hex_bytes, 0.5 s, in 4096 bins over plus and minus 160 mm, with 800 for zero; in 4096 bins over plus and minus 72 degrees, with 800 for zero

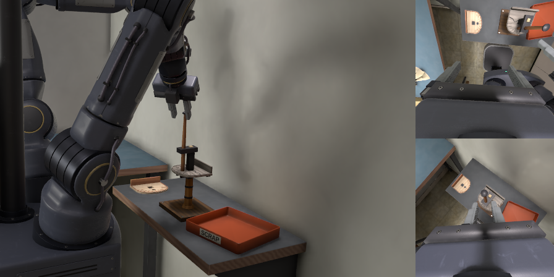R -59 234 1329, 15 82 56, 97 0 -26, 30. L -204 168 1437, 0 100 0, 52 0 -85, 110. Base. Camera 531, 1 22 98, 100 -6 0

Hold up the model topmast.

80E814951800800800BA9800800800800800800000800800800
